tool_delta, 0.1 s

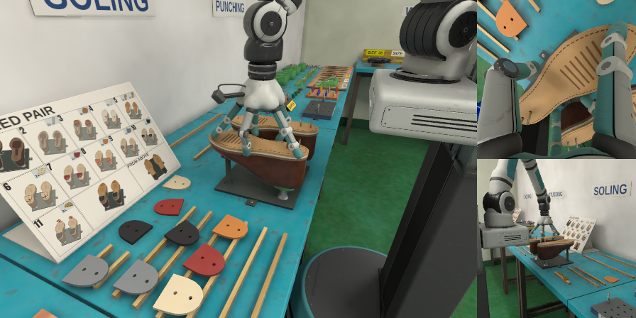R 46 258 565, -2 100 2, 52 -1 85, 93, tips 0 -55 147, 105 -34 136, 32 44 147, -32 44 147, -112 -37 130. Base. Camera 1209, 0 48 88, 100 1 0

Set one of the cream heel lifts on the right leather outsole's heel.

R500501492500500500501t500500500i504499496m500500500r499500500l499500499 B500500500
